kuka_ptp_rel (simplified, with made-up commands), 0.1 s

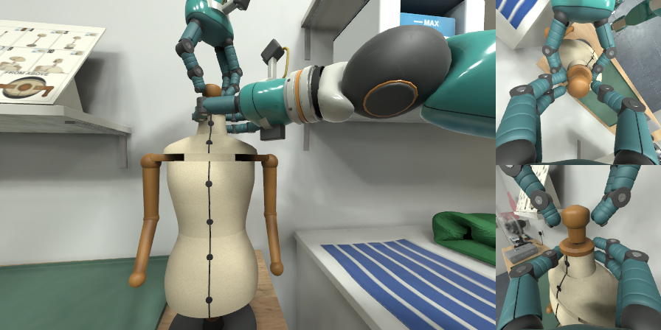R joints 72 41 -54 115 25 -27 143, 477 127 1188, 47 88 -1, 88 -47 0, 40, tips 0 -28 145, 12 28 146, -12 30 146. L joints 120 50 -77 71 -64 107 -157, 478 129 1243, 0 -3 -100, -88 47 -2, 37, tips 0 27 146, 12 -27 147, -12 -27 147. Torso joints 489. Base. Head 10 2. Camera 198 16 1117, 98 18 -3, 18 -98 0

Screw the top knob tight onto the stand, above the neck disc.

R: GRIP(25.0)
L: PTP_REL {A1 0.00, A2 0.00, A3 -0.07, A4 -0.11, A5 -0.02, A6 -0.01, A7 0.37}
L: GRIP(37.2)
